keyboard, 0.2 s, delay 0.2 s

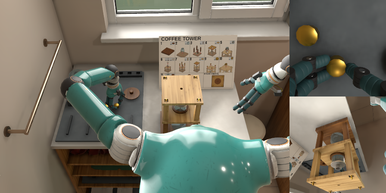R 354 839 764, -51 84 19, -35 0 -94, 126, tips 0 -75 146, 12 74 147, -12 74 147. L -192 1136 992, 1 100 0, 72 -1 70, 19, tips 0 18 145, 12 -19 147, -12 -17 146. Base. Camera 1971, -3 74 68, 100 4 0

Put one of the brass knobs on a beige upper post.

L> d21 r37 s2 k1 q14 x15 thumb 0 -2 -1 index 0 2 -1 middle 0 3 0
